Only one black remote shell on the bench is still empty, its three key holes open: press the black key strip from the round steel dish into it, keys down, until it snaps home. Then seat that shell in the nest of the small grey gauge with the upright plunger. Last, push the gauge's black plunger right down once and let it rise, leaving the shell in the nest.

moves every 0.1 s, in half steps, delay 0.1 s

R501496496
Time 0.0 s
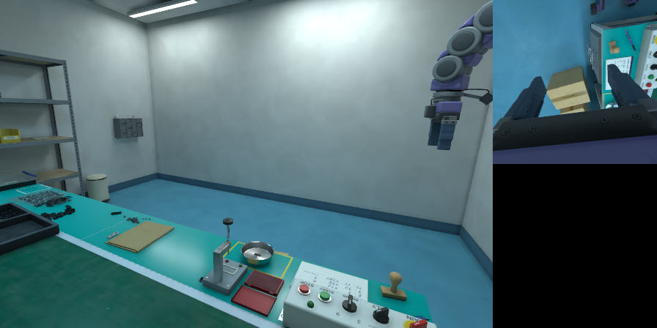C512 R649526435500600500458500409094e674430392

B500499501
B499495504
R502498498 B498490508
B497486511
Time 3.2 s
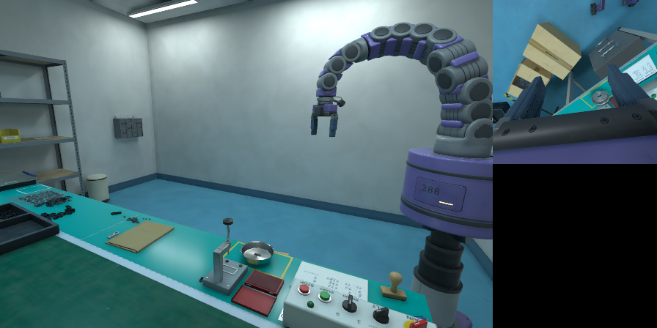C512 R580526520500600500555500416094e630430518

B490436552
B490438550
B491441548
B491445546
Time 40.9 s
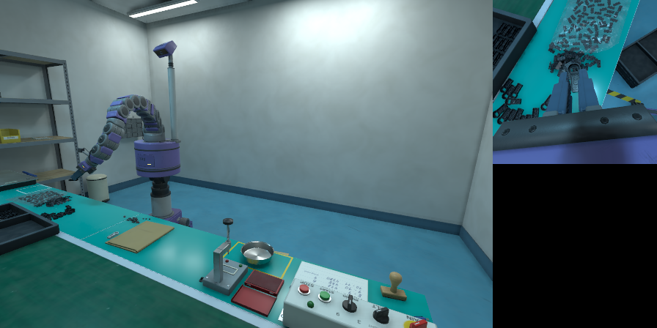C512 R256596579425566496494500600015e312503612

B483500500
hold
hold
hold
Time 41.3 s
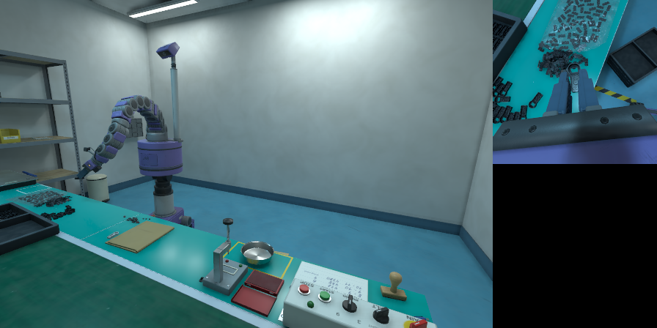C512 R257596583425566496494499600015e313503616

hold
hold
hold
hold
B500503500
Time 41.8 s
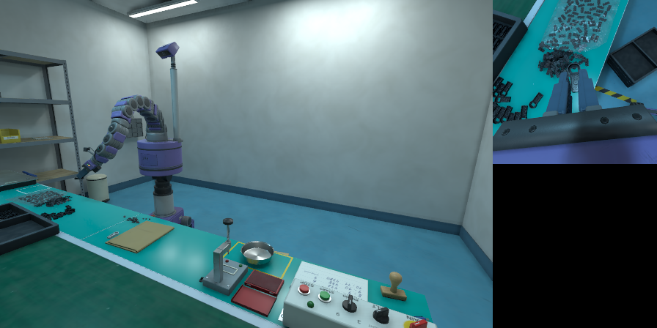C512 R257596583425566496494500600015e313503616

B500507500
B500511500
B499514500
B499517500
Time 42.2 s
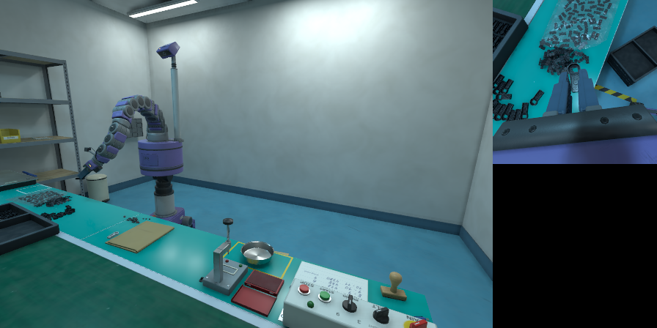C512 R260596582425566496494500600015e317503615

B500521500
B500524500
B499527500
B499530500
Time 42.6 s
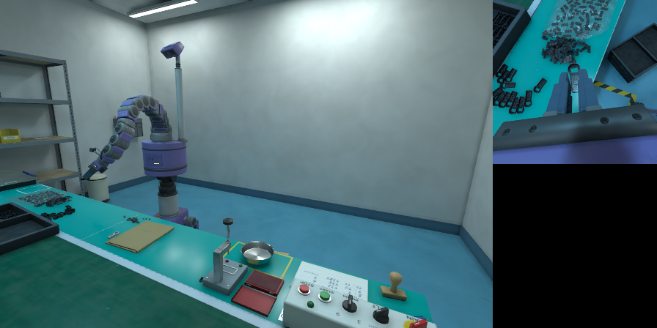C512 R270596580425566496494500600015e327503613

B500534500
B500537500
B499540500
B499543501
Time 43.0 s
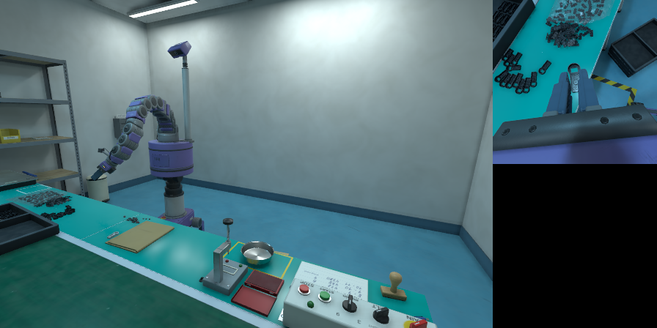C512 R286596576425566496494500600015e343503609

B499546501
B499548500
B499551500
B500553500
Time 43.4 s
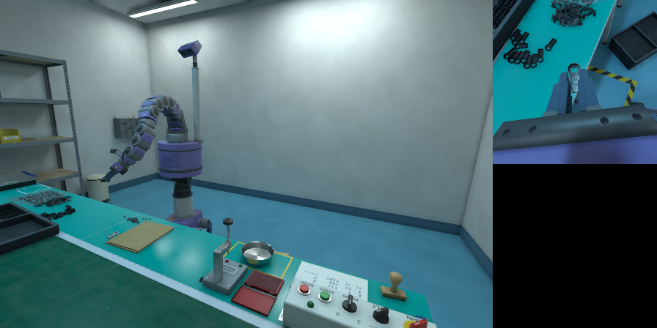C512 R307596571425566496494500600015e363503604

B500556500
B499559500
B499561500
B499562501
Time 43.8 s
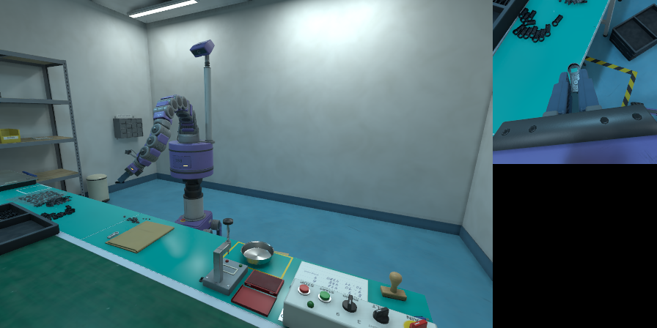C512 R332596565425566496494500600015e388503598

B499564501
B499566500
B499568500
B499569500
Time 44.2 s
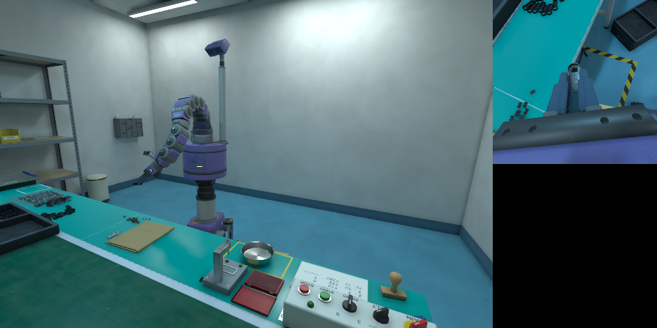C512 R360596559425566496494500600015e417503592

B499571500
B498572501
B498573501
B499573500
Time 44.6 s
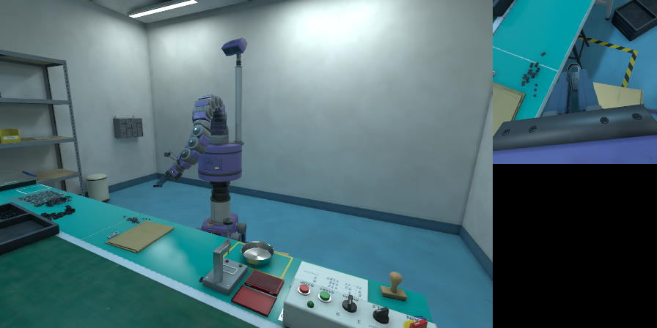C512 R392596552425566495494500600015e448503585

B499574500
B499575500
B499575500
B499575501
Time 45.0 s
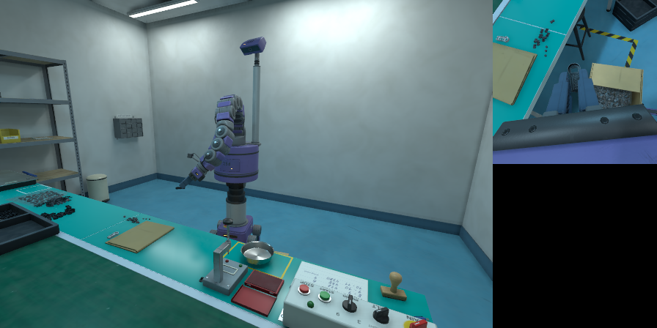C512 R424596544425566495494500600015e480503577

B499576501
B499576500
B499575500
B498575500
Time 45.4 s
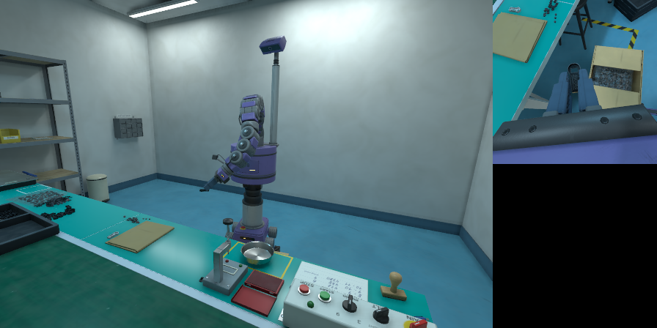C512 R456596536425566495493500600015e513503570

B498574500
B499574501
B499573501
B499571500
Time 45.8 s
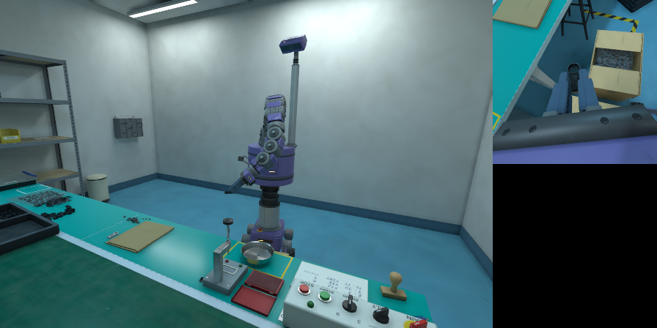C512 R489596529425566495493499600015e545503563

B499570500
B499569500
B499567500
B499566501
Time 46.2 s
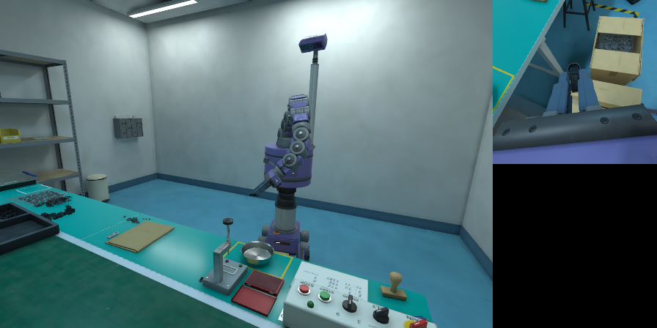C512 R518596522425566495493499600015e574503556

B499564501
B499562500
B499560500
B499557500
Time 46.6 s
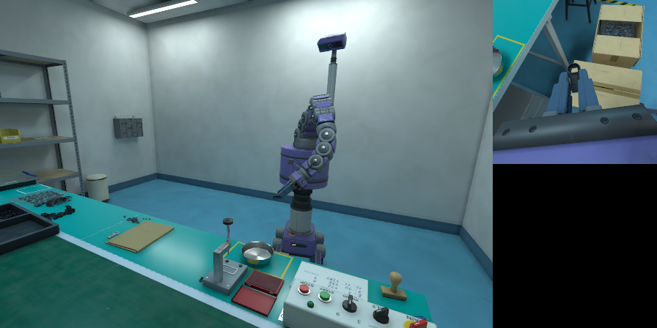C512 R546596516425566495493499600015e601503550

B499555500
B499553500
B499550501
B499547501
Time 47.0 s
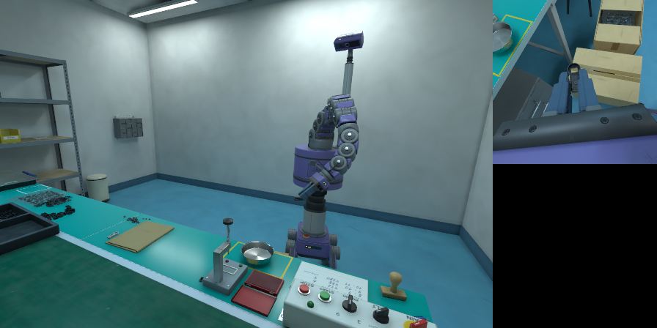C512 R569596511425566495493499600015e624503545

B499545500
B500542500
B500539500
B499536500
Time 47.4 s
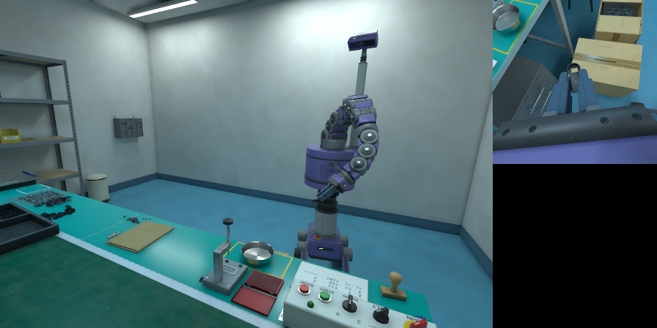C512 R587596506425566495493499600015e643503540

B499533500
B500530500
B500526500
B500523500
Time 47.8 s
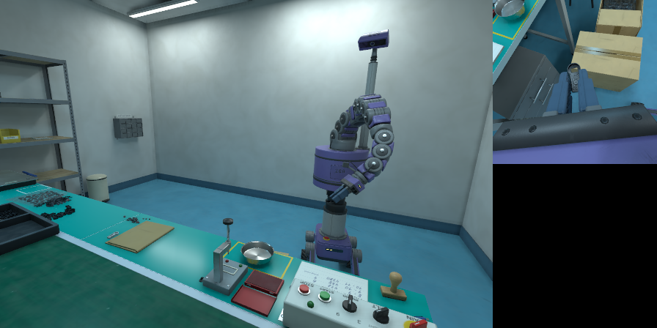C512 R600596504425566495493499600015e656503538

B500520500
B499516500
B499512500
B500509500
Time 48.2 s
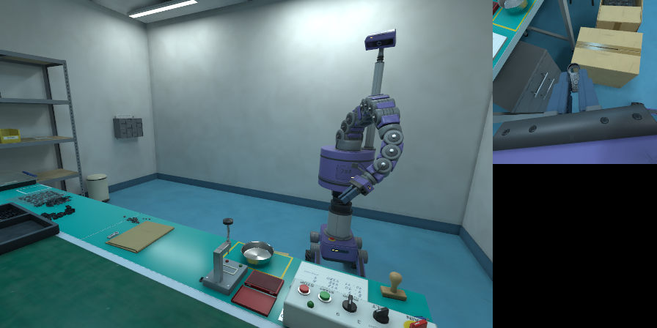C512 R608596502425566495493499600015e663503536

B500506500
hold
hold
hold
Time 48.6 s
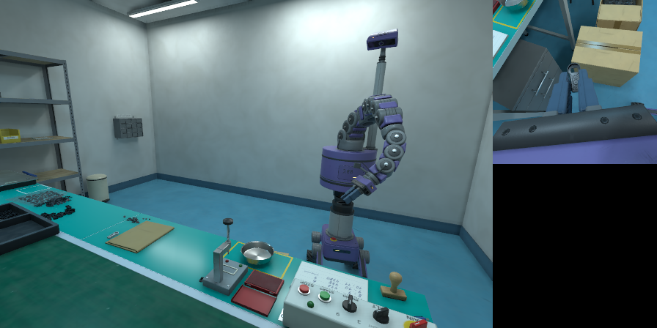C512 R609596502425566495493500600015e664503536

hold
hold
hold
B501500499
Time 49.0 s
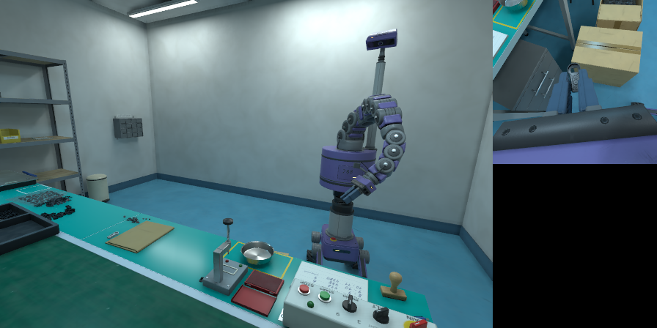C512 R609596502425566495493500600015e664503536

B506502497
B513504494
B520506490
B526508486
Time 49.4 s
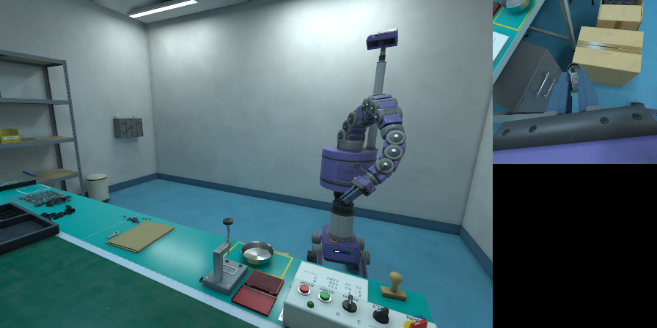C512 R606596498425566496495500600015e663503531

B533510482
B539512479
B545513476
B550514473
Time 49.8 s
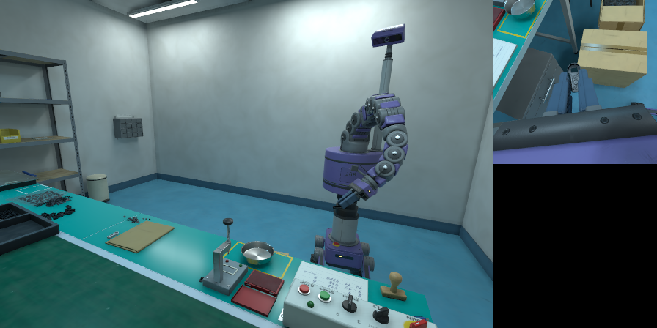C512 R598596485425566501501500600015e656503514

B555516471
B558517469
B562517467
B565518466
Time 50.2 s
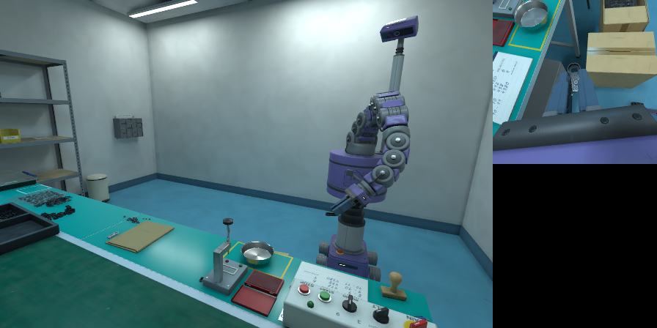C512 R583596466425566508511500599015e643503490

B566519465
B567519464
B568519464
B569519464
